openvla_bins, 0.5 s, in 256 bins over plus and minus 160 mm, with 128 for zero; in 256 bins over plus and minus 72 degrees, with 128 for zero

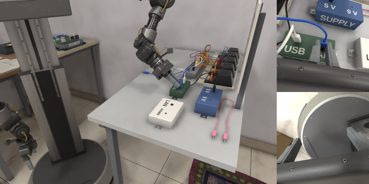R -578 367 1009, 4 88 48, -34 -44 83, 110. L 182 -36 846, 70 71 -5, -49 44 -75, 13. Base. Camera 1239, -4 -87 -48

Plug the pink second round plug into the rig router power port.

128 128 128 128 128 128 255 121 111 123 128 128 128 53 128 128 128
